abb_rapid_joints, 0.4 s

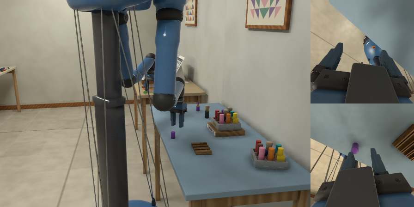R joints -37 -26 123 -1 -98 24, 236 -100 87, 0 -1 -100, 23 -97 1, 42. L joints 25 6 108 0 -114 -25, 424 375 162, 0 0 -100, 0 -100 0, 94. Torso joints 786. Base. Camera -768 -1193 625, 59 76 -27, 79 -62 -1
T_ROB_R: MoveAbsJ [-37.3,-25.7,122.9,-0.6,-97.6,24.0], vmax, fine, tool0;
T_ROB_R: g_MoveTo 41.8;
T_ROB_L: MoveAbsJ [24.9,5.7,107.8,0.0,-113.5,-24.9], vmax, fine, tool0;
T_ROB_L: g_MoveTo 94.0;
Set_torso [786.1];
Set_base [0.0,0.0,0.0];

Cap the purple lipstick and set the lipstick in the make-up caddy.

T_ROB_R: MoveAbsJ [-42.7,-24.4,117.8,0.0,-93.5,29.7], vmax, fine, tool0;
Set_base [0.0,0.1,0.0];
